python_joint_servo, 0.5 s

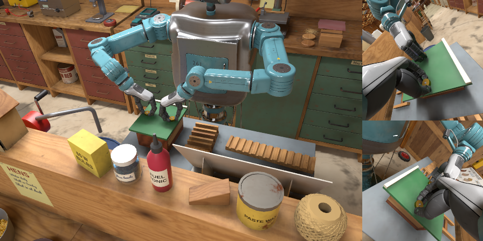R joints 80 54 -70 108 107 -70 -44, 435 -165 119, 0 0 -100, -6 100 0, 17, tips 14 29 124, 24 61 125, 6 61 125. L joints 95 22 -90 106 78 -54 15, 440 -48 118, 1 0 -100, -32 95 0, 16, tips 16 -31 124, 23 -64 125, 5 -61 124. Torso joints 294. Base. Camera 1220 353 835, -69 -32 -64, -37 93 -6
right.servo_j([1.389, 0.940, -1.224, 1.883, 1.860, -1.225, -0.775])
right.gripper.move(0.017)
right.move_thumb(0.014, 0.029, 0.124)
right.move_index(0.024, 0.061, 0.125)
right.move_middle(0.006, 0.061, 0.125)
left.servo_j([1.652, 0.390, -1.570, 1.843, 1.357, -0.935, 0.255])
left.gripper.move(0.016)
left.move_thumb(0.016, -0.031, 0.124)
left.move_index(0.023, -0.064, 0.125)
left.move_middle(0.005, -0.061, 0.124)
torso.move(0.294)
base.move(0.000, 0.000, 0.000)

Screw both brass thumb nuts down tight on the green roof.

right.servo_j([1.391, 0.986, -1.241, 1.957, 1.777, -1.136, -0.582])
right.gripper.move(0.001)
right.move_thumb(0.018, 0.056, 0.114)
right.move_index(0.022, 0.049, 0.121)
right.move_middle(0.006, 0.049, 0.120)
left.servo_j([1.632, 0.379, -1.544, 1.769, 1.523, -0.939, -0.043])
left.gripper.move(0.001)
left.move_thumb(0.016, -0.057, 0.114)
left.move_index(0.022, -0.051, 0.121)
left.move_middle(0.005, -0.051, 0.120)
